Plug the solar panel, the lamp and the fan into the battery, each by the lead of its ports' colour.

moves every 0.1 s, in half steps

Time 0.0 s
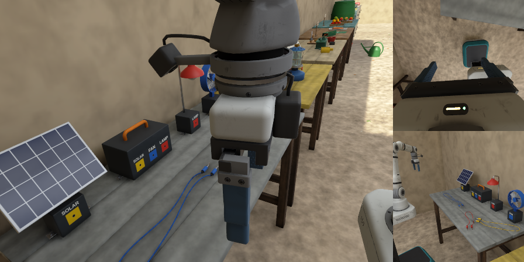C528 R507553303501600500532500595110e593480334

hold
B500500498
B500500492
B500500482
B500500470
R500500502 B500500458
R500500502 B499500447
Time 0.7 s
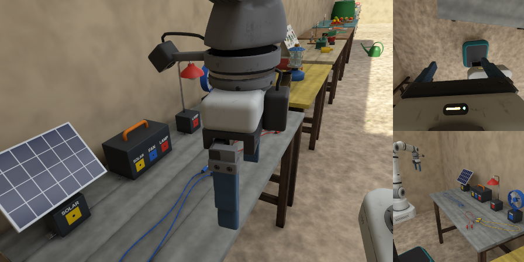C528 R506553308501600500537500593110e593480336

B499500437
R500500502 B499499428
B500499418
B500499409
R498500502 B500499402
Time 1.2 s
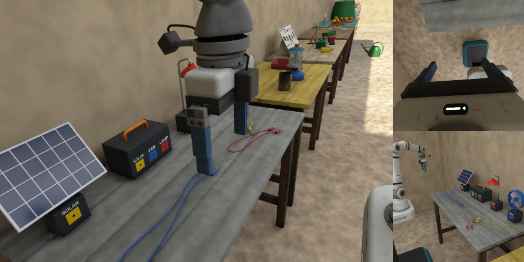C528 R503553331500600500554500584110e594480341

B499498395
R500500502500502500500 B499498388
B499497385
B500496380
B500495376
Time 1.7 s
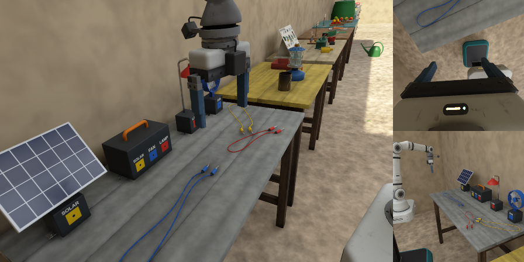C528 R505553364500600500575500566110e596480349

B499496374
R500500498 B498495375
B501491382
B501491387
B498494388
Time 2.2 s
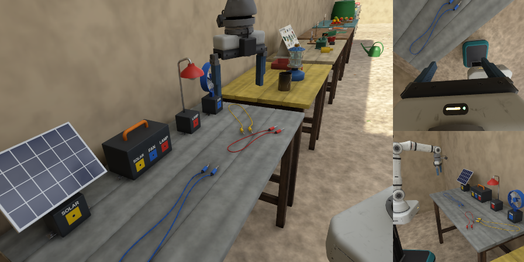C528 R520553400500600499592500539110e600480357

B499490394
B501487407
B498491416
B499489421
R498500496 B501485438
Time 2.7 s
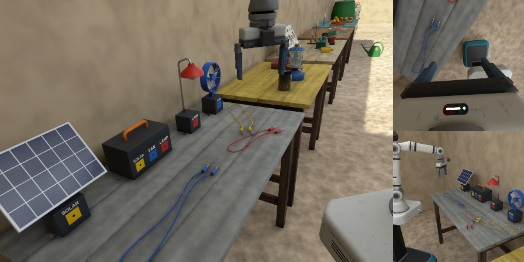C528 R538552423500600500599500514110e606480362

B499487449
B499487455
R494500494 B499485466
R504500506500498500500 B499485476
B499485485
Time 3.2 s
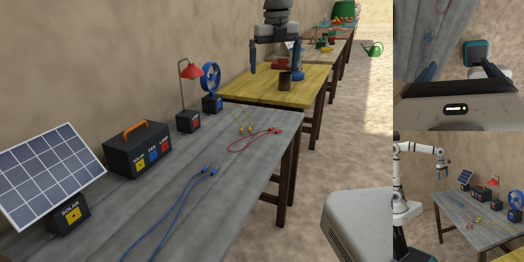C528 R549553433500600499600500504110e608480364

R494500496 B502485499
B507485514
B513485534
B517486556
R498500500 B521488579
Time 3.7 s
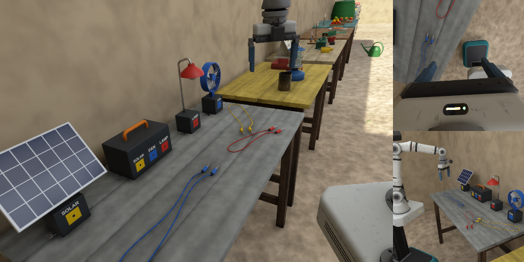C528 R547553438500600499600500505110e608480370

R498498496 B526490598
R496500498 B530492613
R496502500 B533493624
R500500498500498500500 B535495633
B538499639
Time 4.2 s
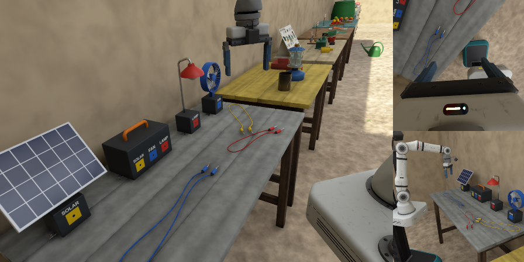C528 R527552434500600500596500526110e601480381

R494502500 B539500641
B537500639
B537503634
B538508617
B532504598
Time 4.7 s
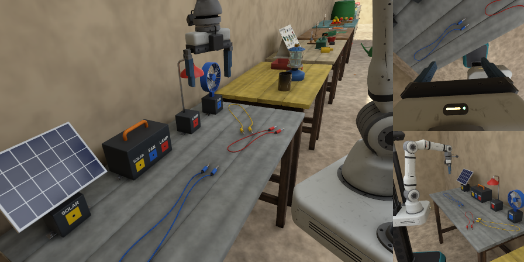C528 R497553417501600500583500556110e586480391

R508498504 B526502589
B522507572
B516508553
R496504502 B509507537
R512492502500502502500 B504508519
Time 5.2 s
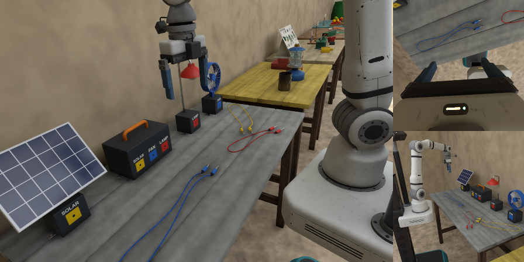C528 R487553403501600500569500572110e578480395

hold
R494504502
hold
hold
hold
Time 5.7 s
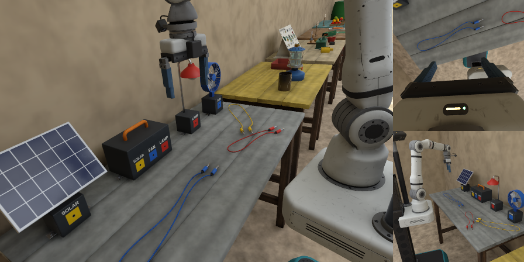C528 R486553403500600500570500572110e578480395

R500500500
hold
hold
hold
B500500500
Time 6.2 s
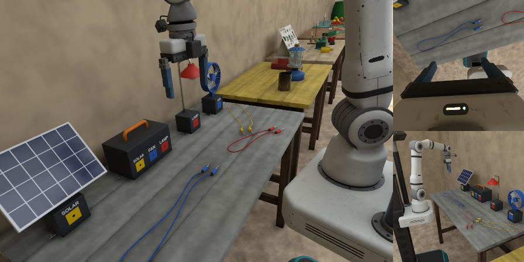C528 R486553403500600500570500572110e578480395

R500504500
R498516500e500516500
R502528500e500532500
R502540500e500542500
R500550500e500542500
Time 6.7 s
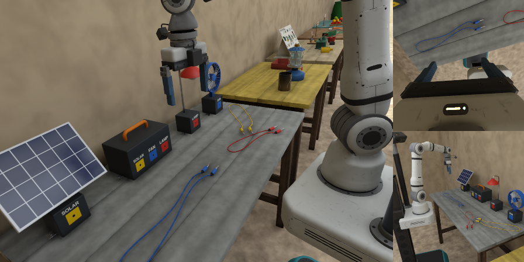C528 R486559404500600500570500572110e577486396

R500552500e498542500
R500544500e498542500
R500540500e500542500
R500540500e500542500
R500540500e500542500
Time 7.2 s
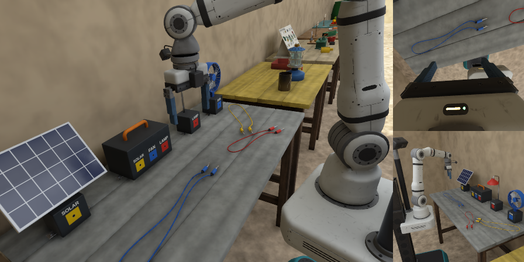C528 R486571403500600500570500572110e577497395

R500540500e500542500
R500542500e500542500
R500542500e500542500
R500540500e500542500
R500538500e500542500
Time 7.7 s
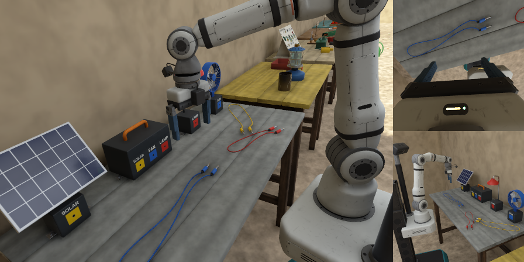C528 R486583403500600500570500572110e577509395

R500538500e500542500
R500534500e502542500
R500522500e502534500
R500508500
hold
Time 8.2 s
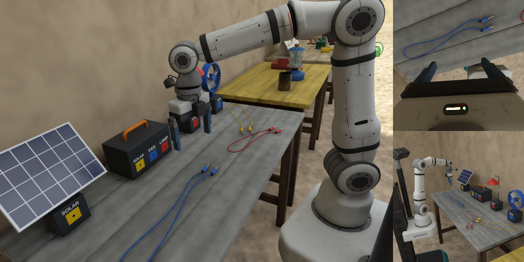C528 R486590403500600500570500572110e578518395

hold
hold
hold
R508508522502488502460
R518514546504476504460
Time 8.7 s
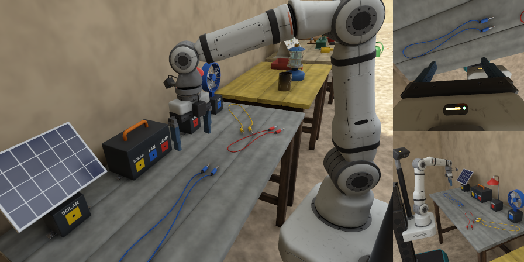C528 R487591405500600500567500574110e578518396

R528520574504462506460
R534526592506450508500
R538530604506444510460
R540530606506442512460
R540530606504442512460
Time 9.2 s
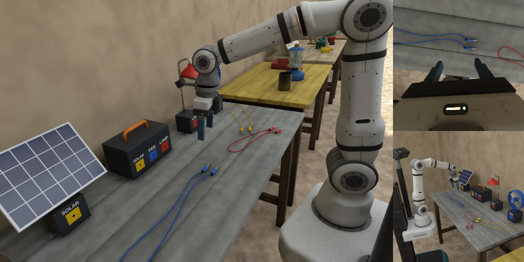C528 R496598429490599502527501596073e586517397

R540530606504442512460
R540530606502442514466
R542530606500442512500
R542530604500442512500
R540532604498440512500
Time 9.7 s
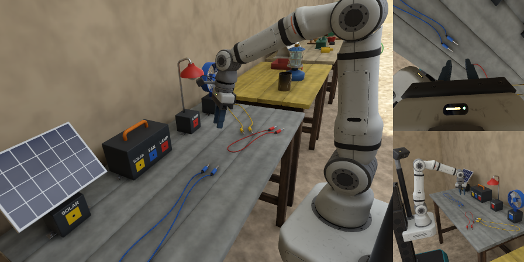C528 R507606458479597493473501596030e585517403

R542532604496440510500
R542532604496442510500
R542532602494442510500
R544530600492440508500
R544532600490440508500
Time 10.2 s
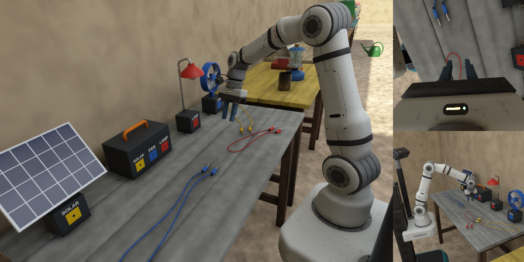C528 R519614486478594474426501567030e576524427

R546530600490442508500
R546530602490442506500
R546532600490442504500
R546532596490444502500
R544532590490446502500
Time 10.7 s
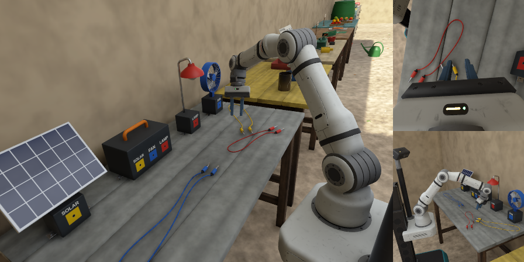C528 R532622513492589456402500519030e570542457

R538536570490454500500
R530540548492466500500
R518536518496480500500
R508528496
R502516490
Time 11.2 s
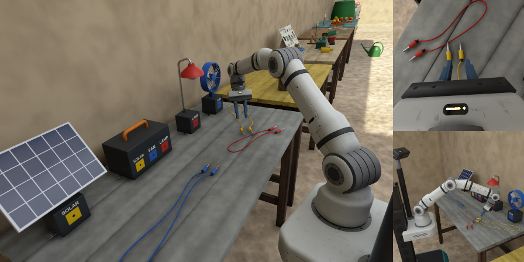C528 R539632523504586450400500492030e568556469

hold
hold
hold
hold
R496506492
R494516484500498500500
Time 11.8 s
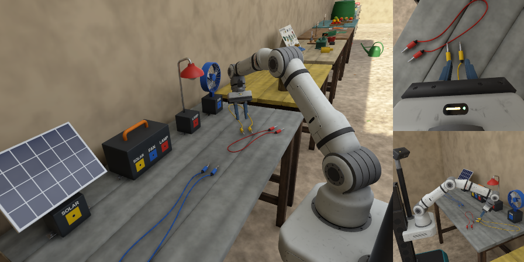C528 R538633522504586450400500493030e568555468

R492526476
R492534474502498500500
R494536480
R498534488
R500528494
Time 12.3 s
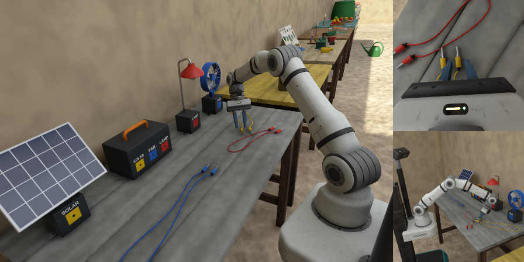C528 R537642517505587451400500491030e566554467

R500518498
hold
hold
hold
hold
R500500500500500500470
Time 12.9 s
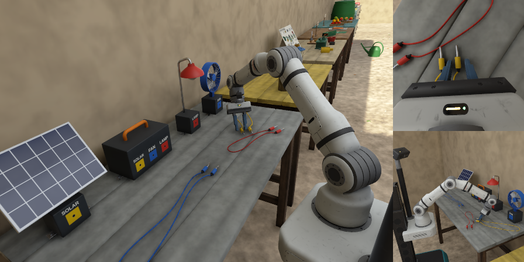C528 R537644517505587451400500491030e566555467

hold
hold
hold
hold
hold
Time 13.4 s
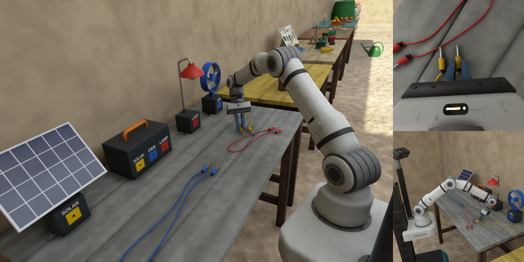C528 R536644517505587451400500491012e566555467

R500496498
R500476498
R498452496502502500500
R484428484508512502500
R468412468514524502500
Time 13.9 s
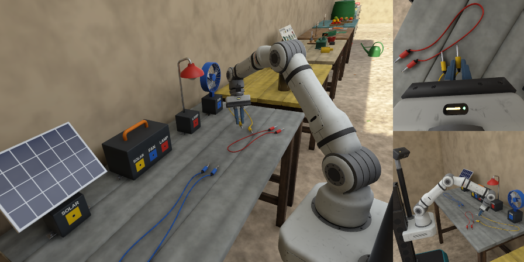C528 R534633514501589454400500497012e567549463

R452412452522536498500
R444422440528544496500
R438430434530548496500
R436432430530552494500
R434440428524554492500
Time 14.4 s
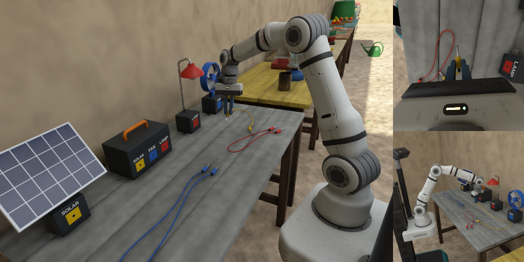C528 R518612497492598481408500540012e570529436

R432450424520556490500
R430462420514558492500
R430472416508558494500
R430484414504560496500
R428492414502562498500
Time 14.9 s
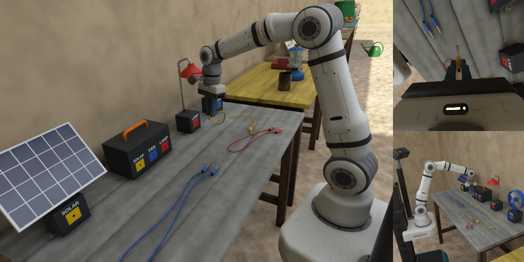C528 R499605475493600495443500582012e570522418

R426502410498560502500
R426510412496560506500
R426520414496560510500
R426530414496560514500
R426542416498558522500
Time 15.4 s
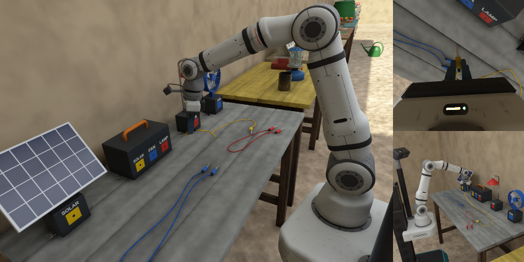C528 R478610451483599500495499600012e566522411

R428552420500556526500
R430560426502552530500
R432566432504548532500
R438562444506544528500
R442554456508538524500
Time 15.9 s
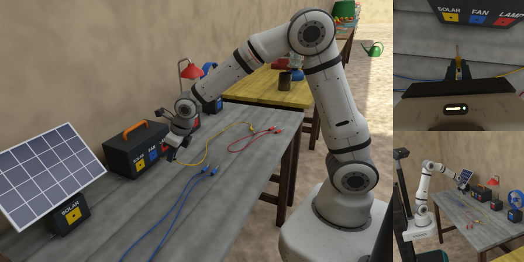C528 R460626433463591517540499592012e560523404

R442548472508530520500
R440540492504520514500
R446528508502512508500
R460518516
R478508512
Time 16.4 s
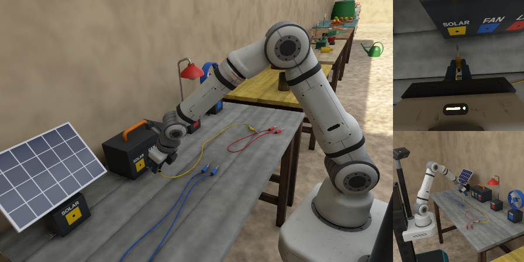C528 R447635433458587526552500585012e546529403

R492502506
hold
hold
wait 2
R496498504
R490500508
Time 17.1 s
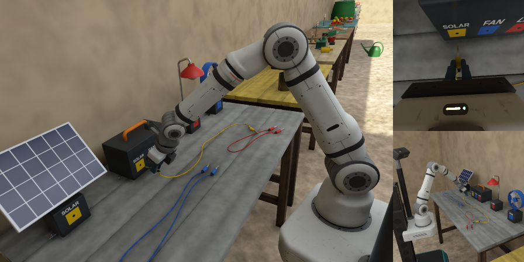C528 R446635434458587526552500585012e545530404

R486500512
R484500514500500498500
R482500514
R480500514
R480500512
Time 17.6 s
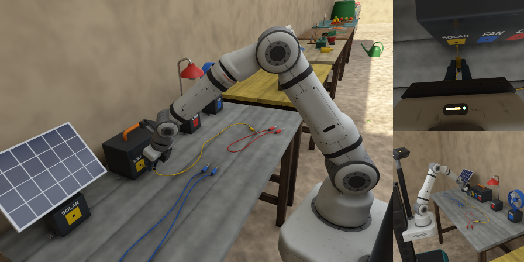C528 R441635437459587526552500585012e542533406

R480500512
R480500512
R480498514
R480498514
R476498516
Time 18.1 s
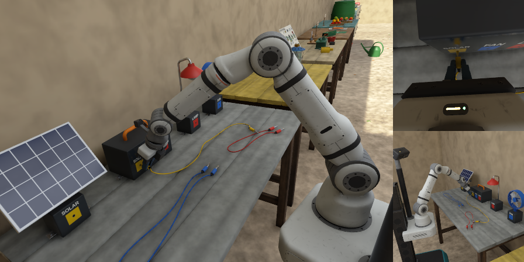C528 R436635440459588525552500585013e538535408

R476498516
R472498518
R470498522
R476498518
R484498514502502504500
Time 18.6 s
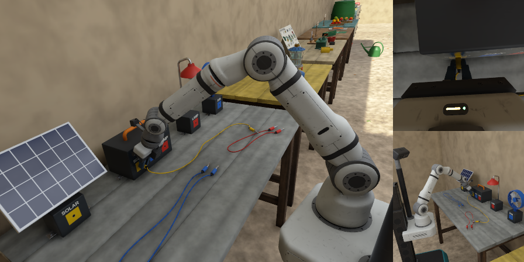C528 R433635442460589524552500585013e535538409

hold
hold
R490498508
R496498504
R500498502
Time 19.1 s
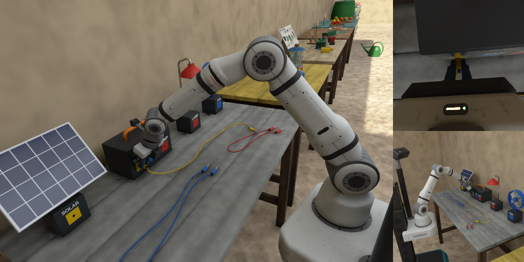C528 R433635442460588525553500585012e535537409

R502498502
R504496502
hold
hold
R502498500500500500500
hold
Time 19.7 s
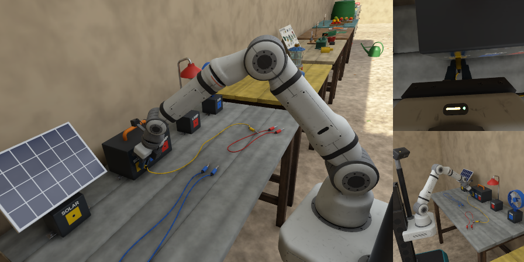C528 R433635442459588525553500585012e536537409

hold
hold
R500498500
hold
hold
hold
R500500500500500500518
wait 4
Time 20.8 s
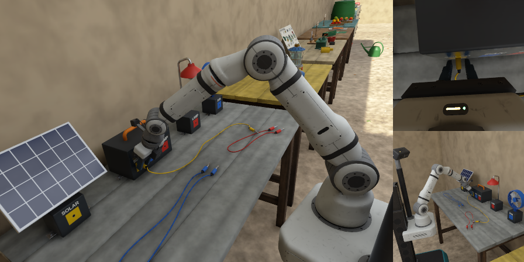C528 R433635442459588525553500585030e536537409

hold
R504494498
R516474494502500500500
R532456490502504500500
R564448492500518500500
R594454500500534500500
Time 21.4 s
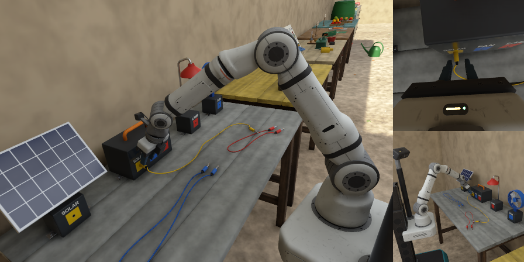C528 R441627440461588528557500582030e544531406

R616472509500548500500
R626490515500558500500
R628500519500560500500
R630500521500562500500
R628500523500562498500
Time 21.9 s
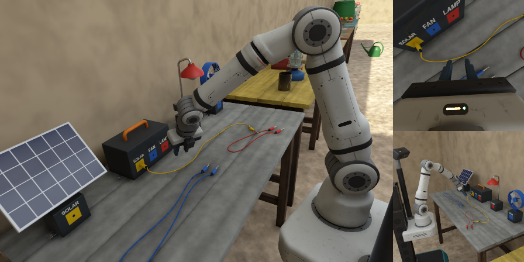C528 R474624444478587544590501543030e563522401

R622500527500564498500
R616500531500564498500
R610500534500564498500
R602502538500564498500
R594500540500564500500
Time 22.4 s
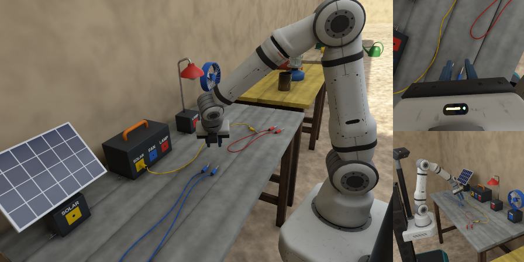C528 R504623453507587549599500486030e573519401

R590500544500564500500
R586500546500564498500
R578500548500562498500
R572500550500562498500
R568500550500562498500
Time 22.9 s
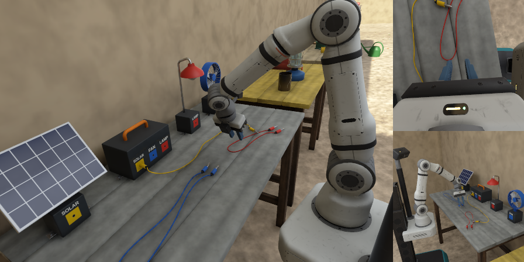C528 R527623465533587536575500433030e574519406

R562502552502562498500
R556500556502562500500
R552500558500562500500
R546500560500562498500
R540502562502562498500
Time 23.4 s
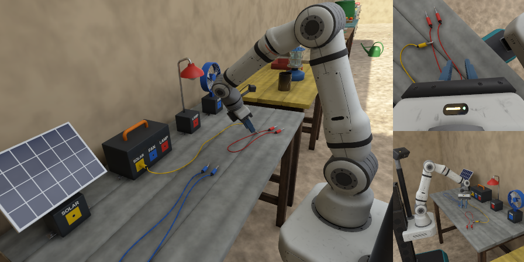C528 R542624480548587512525499403030e570523419

R532502566502562500500
R526502570500560500500
R518504574500560498500
R510504578500562498500
R502504584500562500500
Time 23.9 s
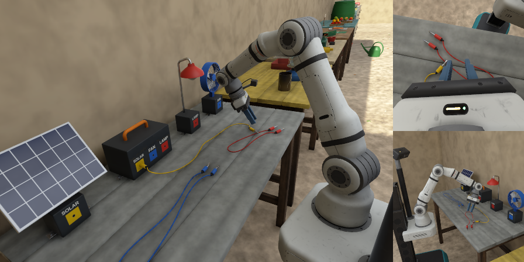C528 R548624499547587483466499406030e566532440

R496504586502560500500
R492508584502558500500
R492510578500556500500
R496518564500548500500
R500524544500538500500
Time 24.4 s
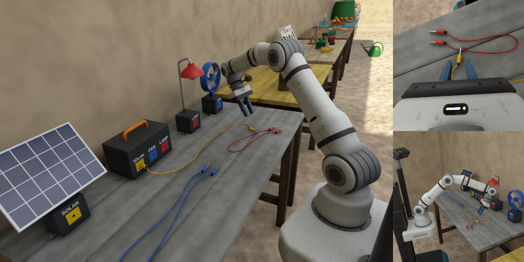C528 R547627521532586461423499436030e565550462

R504526518502522500500
R506526498
R504514492
R502504498500500500500
hold
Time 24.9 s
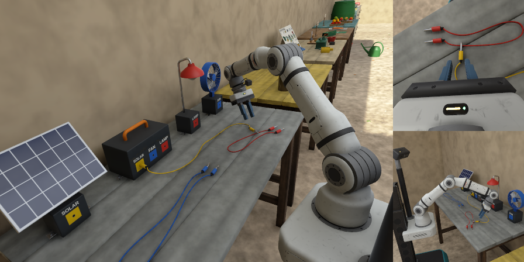C528 R548632522528587458417500444030e566553465

hold
R500498498
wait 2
R500500498
R502508492
R504516484
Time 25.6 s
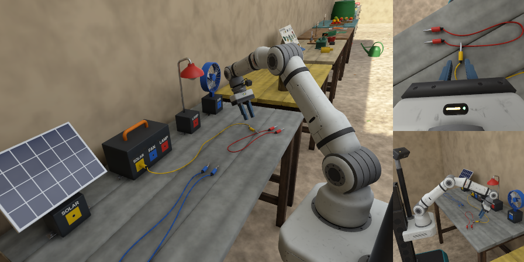C528 R548633522528587458417500444030e566552465

R504528476
R506536474
R504538480
R504534488
R502528494
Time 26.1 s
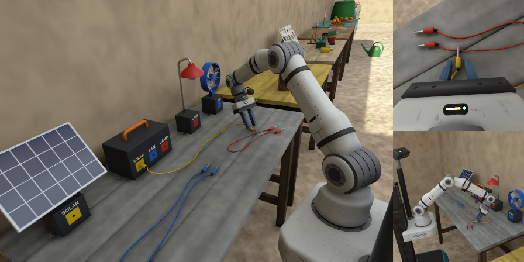C528 R549642516528587458417500444030e566551464

R502518498
R500510500
hold
hold
hold
R500498500500500500470
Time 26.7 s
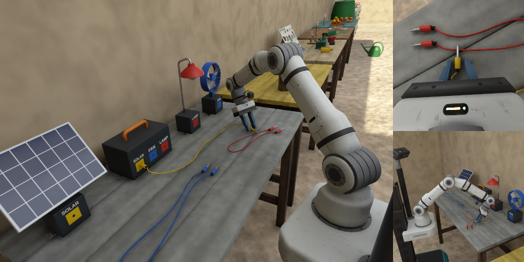C528 R549644516528587458417500444030e566552464

hold
hold
hold
hold
hold
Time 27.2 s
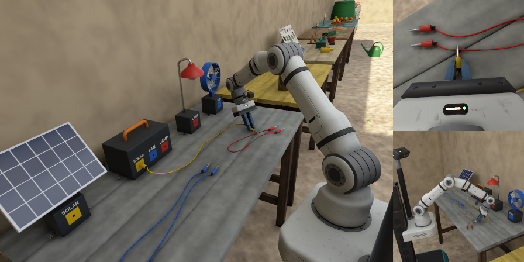C528 R549644516528587458417500444012e566552464

R500486500
R500462498
R492444478500488500500
R478438446500468500500
R464450418500452500500
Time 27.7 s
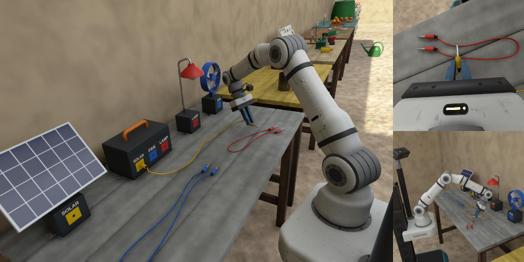C528 R546633508534587464427500432012e565545457

R458472404500442500500
R454488398500438500500
R452494396500436500500
R450494398500436500500
R446494402498438500500
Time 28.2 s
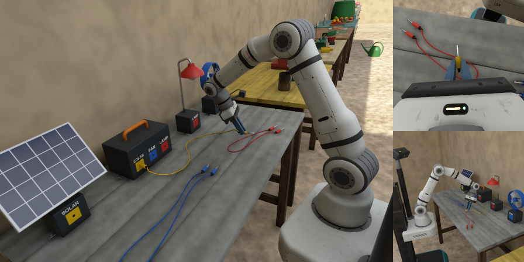C528 R533630481549587490478501402012e560531433

R442494404498438500500
R438496404500438500500
R436496404500438500500
R432496406498438500500
R428498410498438500500
